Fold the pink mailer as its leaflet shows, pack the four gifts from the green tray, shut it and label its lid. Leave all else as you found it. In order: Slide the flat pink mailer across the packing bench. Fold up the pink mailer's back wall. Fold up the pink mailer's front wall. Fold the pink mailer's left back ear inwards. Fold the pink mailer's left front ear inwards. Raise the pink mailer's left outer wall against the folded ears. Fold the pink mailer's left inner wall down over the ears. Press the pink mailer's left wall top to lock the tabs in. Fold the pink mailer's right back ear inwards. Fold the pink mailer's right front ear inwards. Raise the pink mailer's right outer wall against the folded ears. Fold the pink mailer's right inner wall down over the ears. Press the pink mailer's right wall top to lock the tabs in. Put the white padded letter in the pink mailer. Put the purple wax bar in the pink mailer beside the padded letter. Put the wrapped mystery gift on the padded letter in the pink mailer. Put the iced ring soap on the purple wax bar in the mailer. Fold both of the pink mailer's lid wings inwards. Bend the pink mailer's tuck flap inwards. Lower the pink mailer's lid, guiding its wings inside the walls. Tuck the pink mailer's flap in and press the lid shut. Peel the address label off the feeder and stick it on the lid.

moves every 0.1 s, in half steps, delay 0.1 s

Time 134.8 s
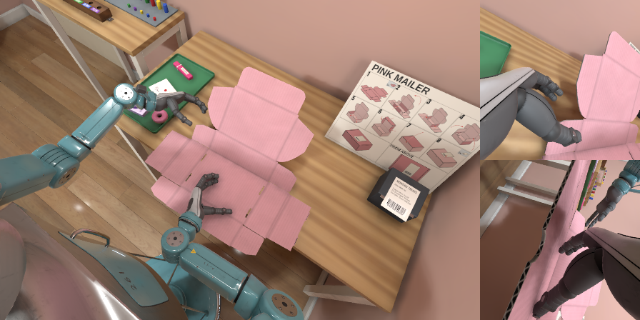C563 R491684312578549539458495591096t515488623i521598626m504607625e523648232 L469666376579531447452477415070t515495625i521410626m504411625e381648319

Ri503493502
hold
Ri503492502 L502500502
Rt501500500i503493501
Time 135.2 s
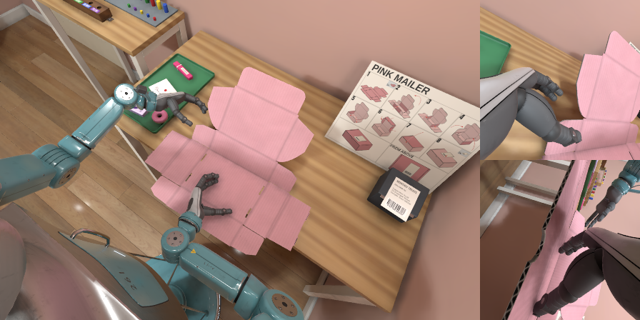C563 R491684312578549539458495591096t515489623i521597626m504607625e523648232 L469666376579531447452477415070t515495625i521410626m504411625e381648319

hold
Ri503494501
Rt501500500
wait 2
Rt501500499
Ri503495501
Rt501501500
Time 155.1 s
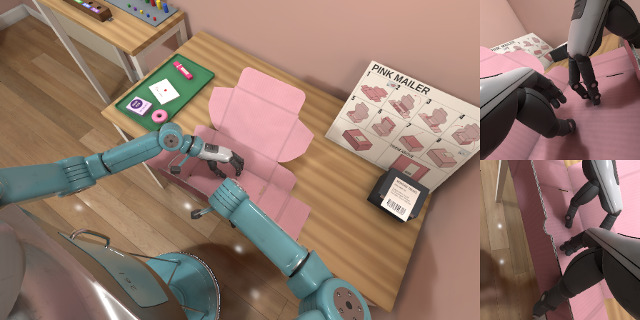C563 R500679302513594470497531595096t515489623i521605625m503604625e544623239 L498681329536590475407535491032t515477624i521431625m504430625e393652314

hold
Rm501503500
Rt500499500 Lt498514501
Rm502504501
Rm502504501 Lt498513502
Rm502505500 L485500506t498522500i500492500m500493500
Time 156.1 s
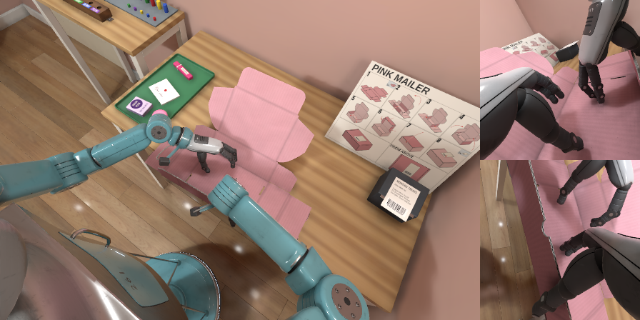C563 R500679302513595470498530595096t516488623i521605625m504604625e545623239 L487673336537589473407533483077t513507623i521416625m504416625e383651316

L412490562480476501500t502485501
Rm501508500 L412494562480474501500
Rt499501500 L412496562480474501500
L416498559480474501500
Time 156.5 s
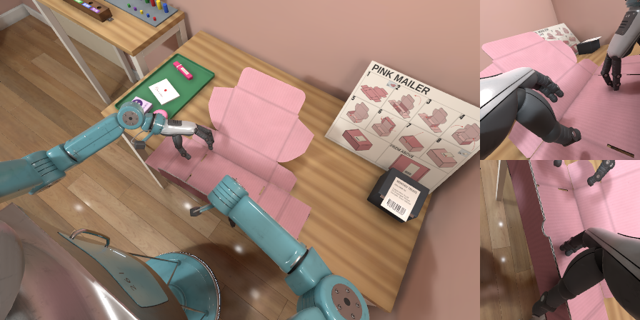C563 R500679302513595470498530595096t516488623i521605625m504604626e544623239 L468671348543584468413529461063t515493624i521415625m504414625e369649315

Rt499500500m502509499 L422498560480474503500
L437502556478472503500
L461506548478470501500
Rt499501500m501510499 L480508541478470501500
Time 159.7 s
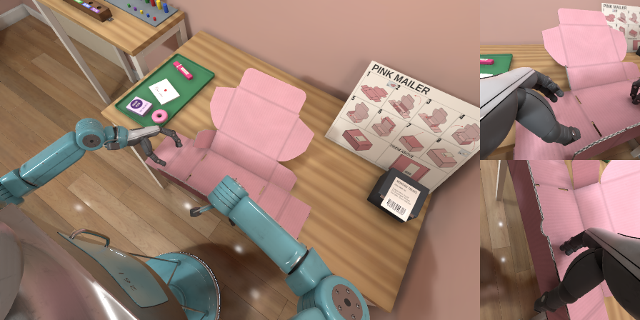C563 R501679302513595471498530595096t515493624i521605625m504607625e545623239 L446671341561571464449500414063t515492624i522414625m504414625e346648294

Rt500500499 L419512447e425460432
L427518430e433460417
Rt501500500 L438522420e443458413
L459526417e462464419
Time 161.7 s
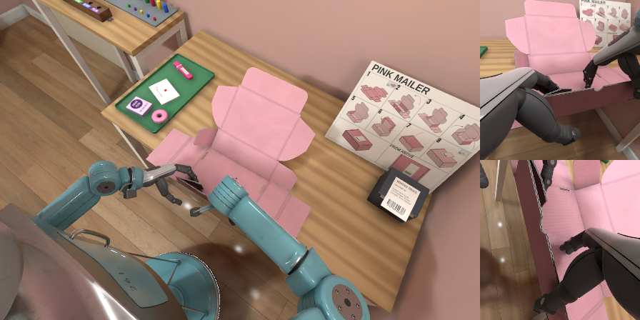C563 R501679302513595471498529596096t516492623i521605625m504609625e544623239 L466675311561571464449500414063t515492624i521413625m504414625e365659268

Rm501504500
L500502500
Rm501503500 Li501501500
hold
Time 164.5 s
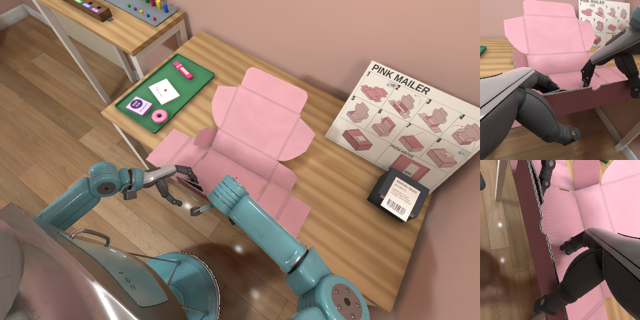C563 R501679303513595471498529596096t516492623i521605625m504607625e544623239 L465675311561571464449500414063t515492624i521414625m504414625e365659268

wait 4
Li500501501
hold
hold
Rm502496502
hold
hold
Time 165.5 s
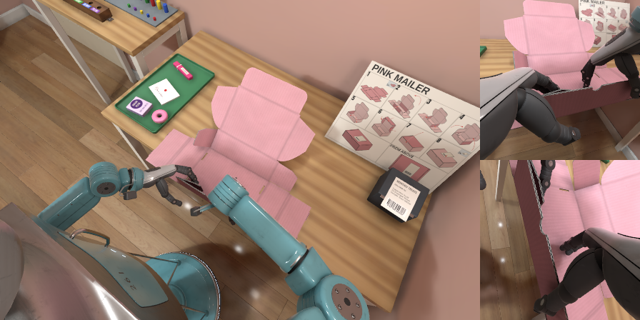C563 R501679303513595471498529596096t516492622i521605625m504606625e544623239 L465675311561571464449500414063t515492624i521415626m504414625e365659268

Rm501496502
hold
hold
hold
Rm501497501 Li501500499
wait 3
Li500501500
hold
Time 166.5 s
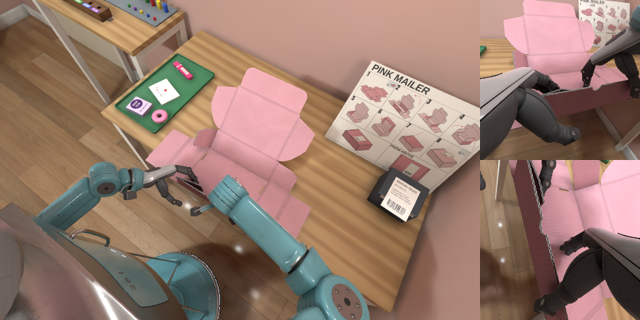C563 R501679303513595471497530596096t516492622i521605625m504606625e544623239 L465675311561571464449500414063t515492624i522414625m504414625e365659268

hold
Li499501500
hold
Li499501501
hold
Rm500498501
hold
hold
Li500501500
Rm501499501
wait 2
Rt500501501
Li501501499
hold
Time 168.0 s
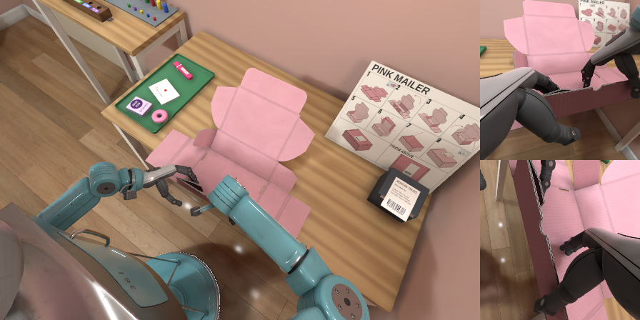C563 R501679302513595471497530595096t516491623i521605625m504606625e544623239 L465675311561571464449500414063t515492624i521415626m504414625e365659268

hold
Rm500499501 Li500501500
hold
hold
Rm500500501
hold
hold
Rm501500501
Li499501501
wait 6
Li501500499
hold
hold
hold
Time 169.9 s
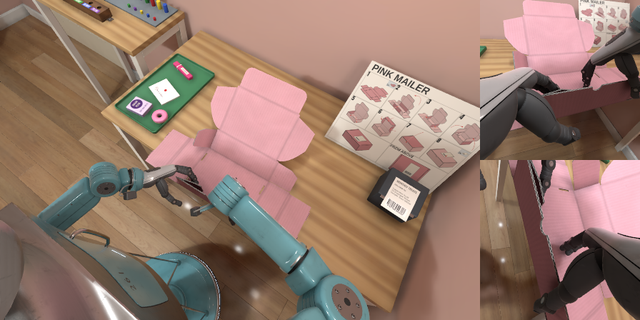C563 R500679302513595471497530595096t516492623i521605625m504606625e544623239 L465675311561571464449500414063t515492624i521414625m504414625e365659268

Rm501501501
hold
hold
hold
hold
hold
Li499501501
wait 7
Li501501499
hold
Rm500501501
Li500501500
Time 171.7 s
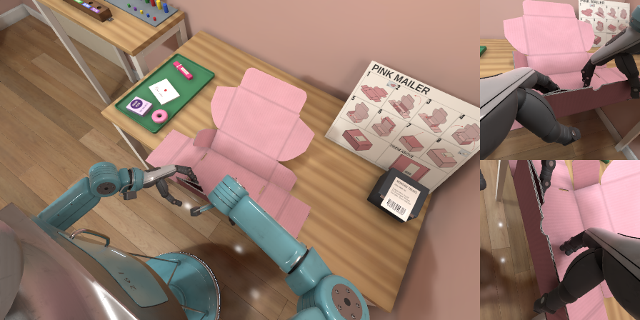C563 R500679302513595471497530595096t516492623i521605625m504606625e544623239 L465675311561571464449500414063t515492624i521415625m504414625e365659268

Rm500501500
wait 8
Rm501501502
Li500500501
hold
Rm501501501
Li499501500
hold
hold
hold
Rm500501500
hold
Li501501499
hold
hold
hold
hold
hold
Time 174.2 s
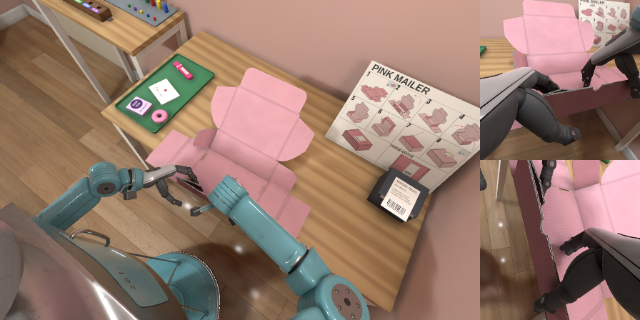C563 R500679302513595471497530595096t516492623i521605625m504606625e544623239 L465675311561571464449500414063t515492624i521415625m504414625e365659268

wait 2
Rm501501501
Li500500501
hold
L500502498
L499502492
L498502488e488498500
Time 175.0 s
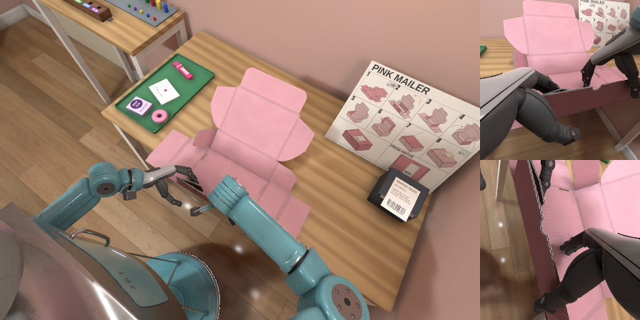C563 R500679302513595471497530595096t516492623i521605625m504606625e544623239 L465675311561571464449500414063t515492624i521414626m504414625e365659268

hold
L498498514t500502501i499499500m500498501
L492490556t500502500m500498500
Rm501501500 L474482583
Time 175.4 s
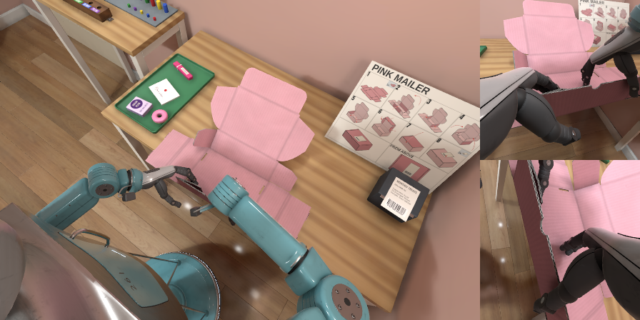C563 R500679302513595471497530595096t516492623i521605625m504607625e545623239 L464674314561571464449500414066t515494625i521413626m504413625e363659272

Rt500501500 L443480577
L425484552499496496500t500498500i501502499m500502500
L428494521496484488500t500495500i501501500m500502500
L443504500495474481500t500498500m500501500
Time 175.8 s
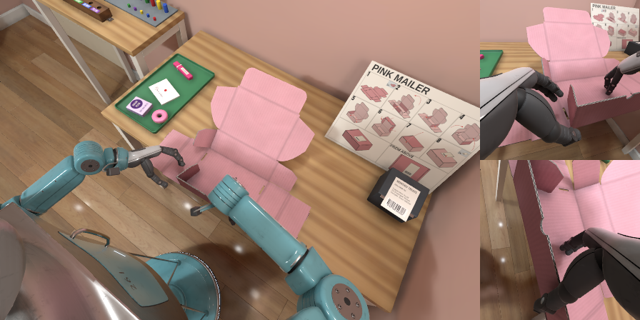C563 R501679302513595471498530595096t516492623i521605625m504606625e545623239 L452671326563569465451501413064t515493624i521414625m504413625e355655280

L458510486495472479500m500501500
L467514481495470479500i500501500
Rm501501501 L473516480495470479500
L476520477495470479500
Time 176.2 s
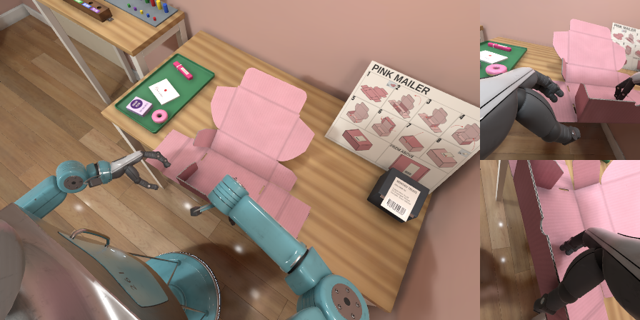C563 R501679302513595471498530595096t516492623i521605625m504607625e544623239 L443673323581555480473504404062t515491624i521415626m504414625e347649258

L482524474495470479500
Rm500501502 L488524473495470479500
L492526473495470479500
L496534472495470479500
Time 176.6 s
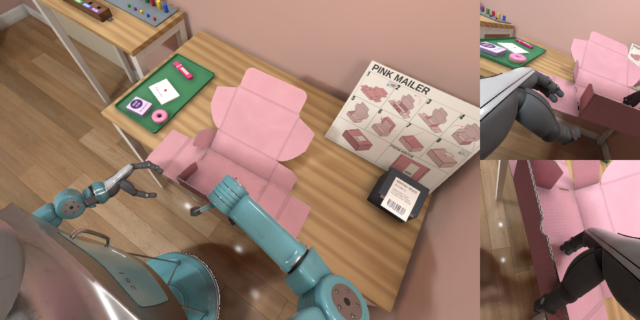C563 R500679302513595471497530595096t516492623i521605625m504606626e544623239 L440677318591541497496503400062t515492624i521415626m504415625e347643244

L498552474495474481500
L501570480498480484500
L505582495499488492500
Rm501502500 L518576512
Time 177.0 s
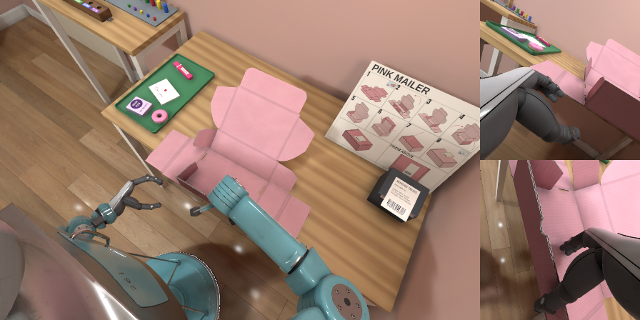C563 R500679302513595471497530596096t516492623i521605625m504606626e545623239 L441691314595531511511500401062t515492624i521415626m504415625e346645249

L537546529
L546512540500502502500
L540490541501504504500
L525474535503506506500
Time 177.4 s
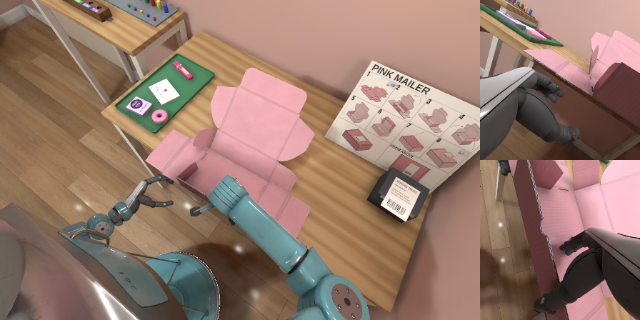C563 R500679302513595471497530595096t516492623i521605625m504606625e545623239 L448696320595531510511501401062t515492624i521415626m504415625e352651254

L504454524505510507500
L490442518508516511500
L490440516511522517500
L496450511513522516500
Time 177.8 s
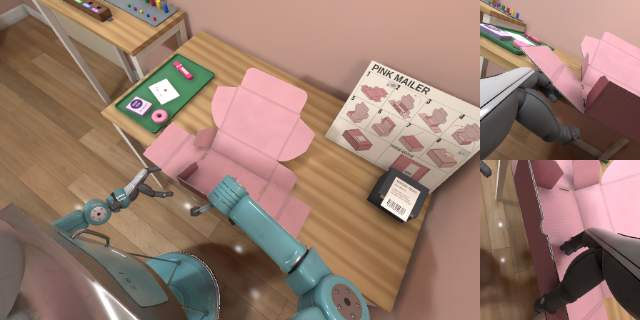C563 R500679302513595471498530595096t516492623i521605625m504607625e544623239 L448685325592539501499506400062t515492624i521415626m504415625e354651251

L499472506i500499499
hold
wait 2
Li501498500
hold
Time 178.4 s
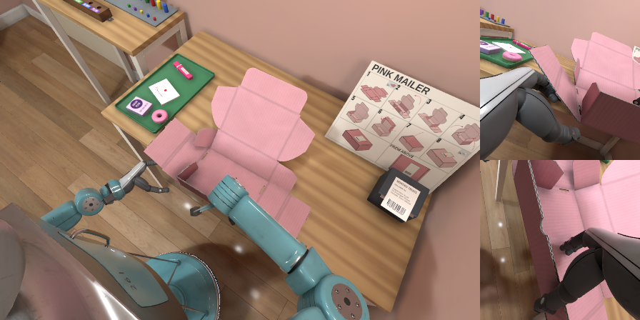C563 R500679302513595471498530595096t516492623i521605625m504607625e544623239 L448682325591542498493509401062t515492624i520415625m504415625e353651252

Li502498501
hold
hold
hold
Rm501501500
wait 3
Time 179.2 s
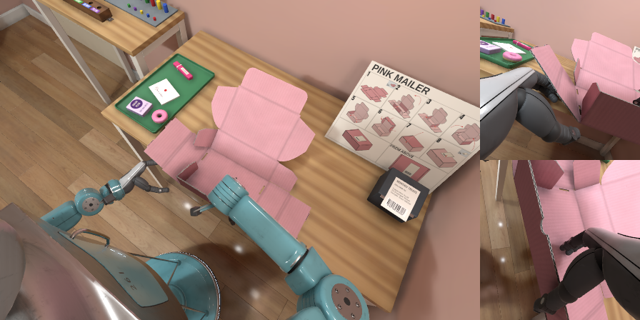C563 R501679302513595471498530595096t516492623i521605625m504607625e544623239 L448682325591542498493509401062t515492624i521415625m504415625e353651252

Li501500500
hold
Rm501501501
hold
hold
hold
Li501500499
hold
Rm501501502
hold
Rt499501500
hold
Li500500501
Rt499500500m502501500
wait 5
Rt500501500
hold
Rm501501500
hold
hold
Rm501501501 Li501499500
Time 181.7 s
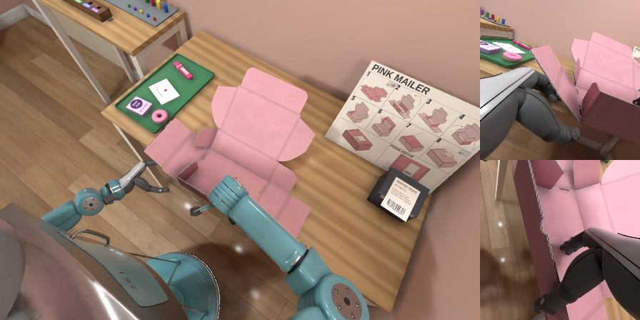C563 R501679302513595471498530595096t516492623i521605625m504606625e544623239 L448682325591542498493509401062t515492624i521415625m504415625e353651252

hold
hold
hold
hold
hold
Li501500499
hold
hold
hold
hold
Rm501501502 Li501500501
hold
hold
hold
Rm501501500
hold
hold
hold
hold
Rm501501500
hold
hold
Rm501501501
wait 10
L505494503513508508500
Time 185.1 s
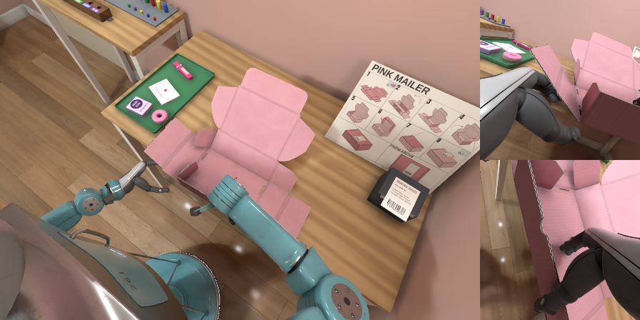C563 R501679302513595471498530595096t516492623i521605625m504606625e544623239 L448682325591542498493509401062t515492624i521415626m504415625e353651252

L507488509525514517500
L510486511529516520500
Rm502501502 L510484511529516520500i501498499
L512484510529516520500
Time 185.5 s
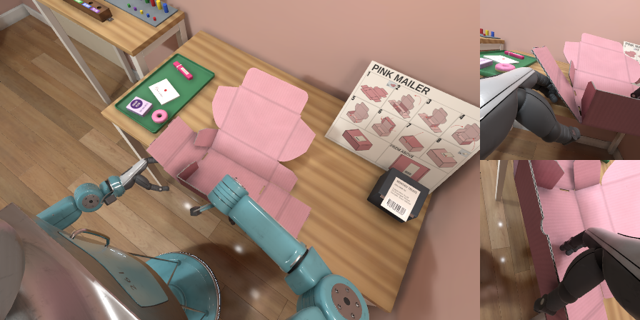C563 R501679302513595471498530595096t516492623i521605625m504607625e544623239 L449680327585553497482524405061t515492624i521416626m504415625e352651257

L514484510527516520500t500502500i501495499m500498500
L515484508526518523500t500508500i501489500m500492500
Rm502501500 L517484508524518525500t500510500i500484500m500490500
L523482505522516525500i500486499
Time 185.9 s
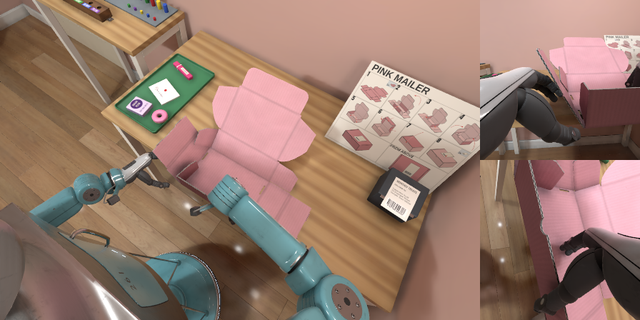C563 R501679303513595471498529596096t516492623i521605625m504606626e544623239 L451677329575566499466538414071t515496624i521410625m504410625e352653262

L527478502522514527500i501490499
L526466496522514525500t500502500
L523454491521512521500
L528450484518508515500i501500500
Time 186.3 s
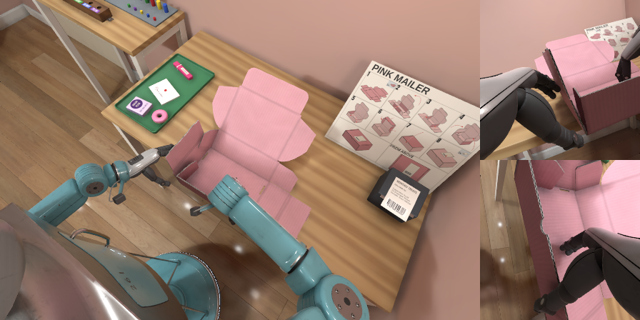C563 R501679303513595471498530596096t516492623i521605625m504607625e544623239 L455671329561579504450543425086t515502624i521398624m504405625e359656264

Rm502501500 L538456480513506508500i501502500e534514511
L552476484i502503501e530514528
L559498489i503503501e532512536
L542508494i503503501e522508525
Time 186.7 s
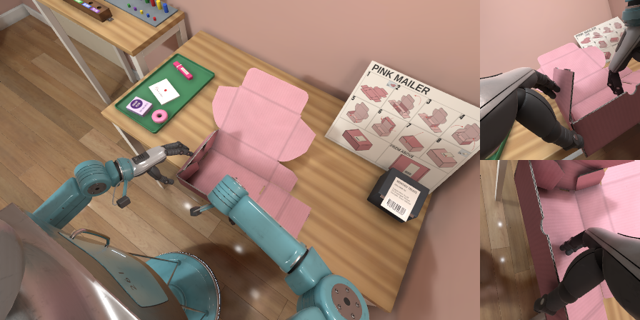C563 R501679302513595471498530595096t516492623i521605625m504607625e544623239 L463664326557582509445546430085t515502624i520400625m504405625e366659268

L518508495i503503501e506504511
Li502503501e499500506
Li502503501
Li501504500
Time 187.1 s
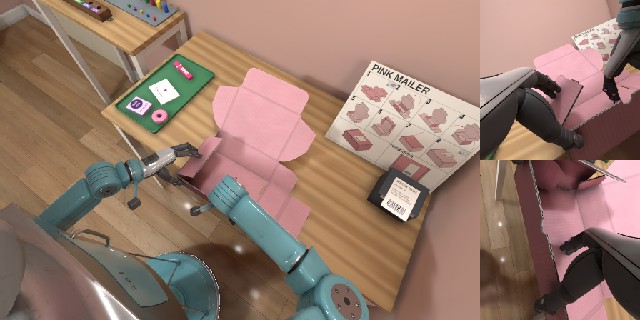C563 R501679302513595471498530595096t516492623i521605625m504607625e544623239 L467664325557581509446546430084t515502624i521402625m504405625e367660269

Rm503500501
Li501504500
L502506500i501504501
hold
Li501504501
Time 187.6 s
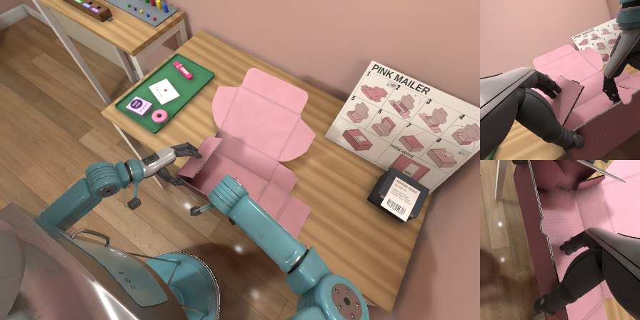C563 R501679302513595471498530595096t516492623i521605625m504607625e544623239 L467664325557581509445546430084t515503624i521403625m504405625e367660270

Rm502500502
Li501504501
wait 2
Lt500499500
hold
Rm502501500 Li500504500
Lt500498501
hold
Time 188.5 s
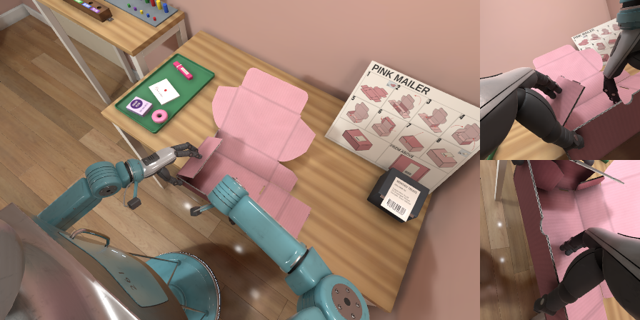C563 R501679302513595471498530596096t516492623i521605625m504606625e545623239 L467664325558581509445546430084t515503624i521404625m504405625e367660270

hold
hold
Li500505501
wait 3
Rm501501501 Li500505501
hold
hold
Lt501499499
hold
Rt499500500
Lt500499500
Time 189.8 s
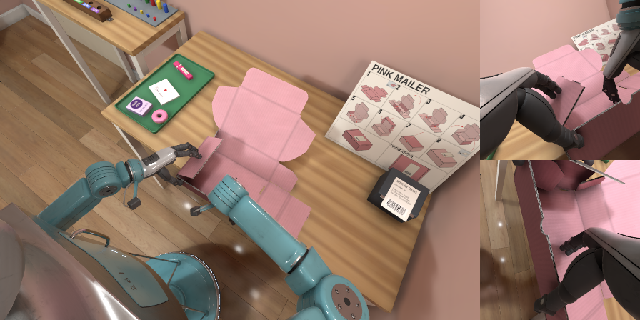C563 R501679302513595471498530595096t516492623i521605625m504606625e544623239 L467664325558581509445546430083t516502624i521404625m504405625e367660270

hold
hold
Lt500499501
hold
hold
Rm502501500
Rt500501500 Lt499498500
hold
hold
Rm502501501
hold
Lt500499500
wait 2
Rm502501501
hold
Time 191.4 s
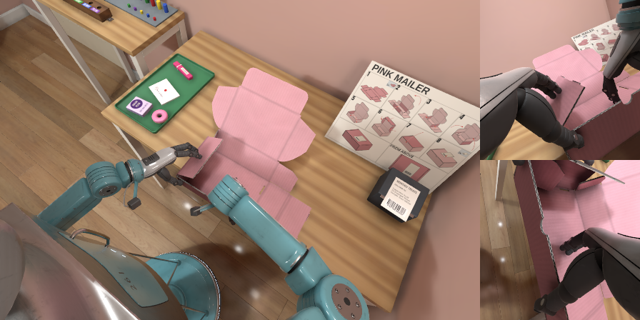C563 R501679302513595471498530595096t516492623i521605625m504606625e544623239 L467664325558581509445546430083t515502624i521404625m504405625e367660270

hold
hold
Rm502501501
hold
Lt499499501
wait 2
Rm502501501
Lt500501500i500503501m500501500
Lt500496500i500505500m500502500
Rt501500500 Lt500491501i500507501m500504500
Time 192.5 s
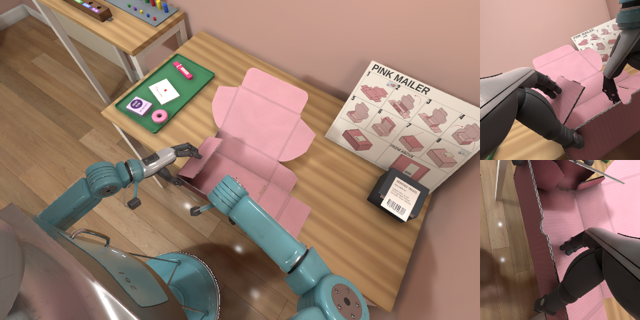C563 R501679302513595471498530595096t516492623i521605625m504606625e544623239 L467664325558581508445546430083t515503625i521404626m504405625e367660270

Lt500488501i500509501m500504500
Rt500499500 Lt500492501i500507501
Rt499496501 Lt500496500
Lt500499500i500503500
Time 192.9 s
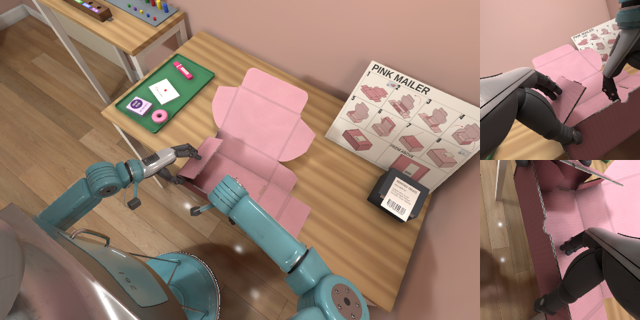C563 R501679302513595471498530595096t516491623i521605625m504606625e544623239 L467664325557581508445546430075t515497625i521406626m504409625e367660270

Rt499497500 Lt500501499
Li500502500
Lt500501500
Lt500502500i500499500m500496500
hold
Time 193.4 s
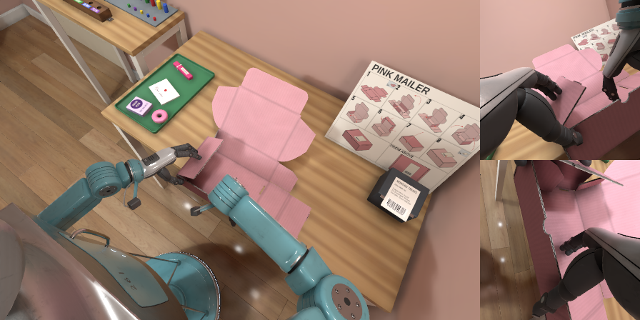C563 R501679302513595471498530595096t515488623i521605625m504606625e544623239 L467664325557581508445546430077t515499625i521406625m504409625e367660270

Lm500497500
Lt500502499i500499500m500498500
Li500499500
Lt500502500
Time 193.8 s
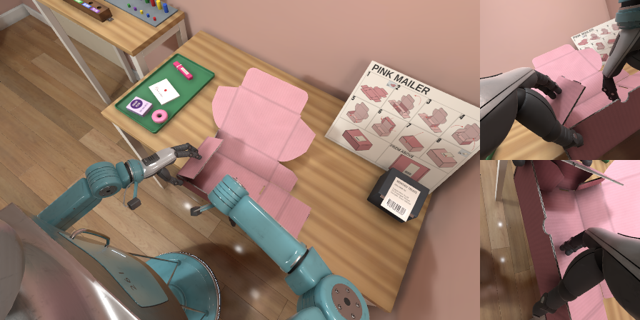C563 R501679302513595471498530595096t515488623i521605625m504606625e544623239 L467665325557581508445546430082t515501624i521404625m504404625e367660270

hold
hold
Li501499500
hold
Rm502502501
hold
hold
hold
Rm502502500
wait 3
Li499500500
hold
hold
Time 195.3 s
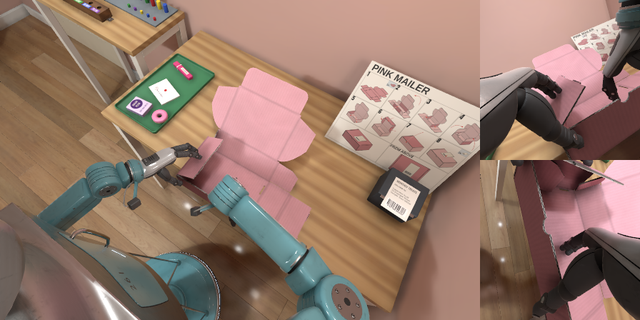C563 R501679302513595471498530595096t515488623i521605625m504606625e545623239 L467665325557581508445546430084t515503625i521404625m504404625e367660270

hold
Li501500500
hold
hold
hold
Li500501501
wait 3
Rt501500500
Li501500499
hold
hold
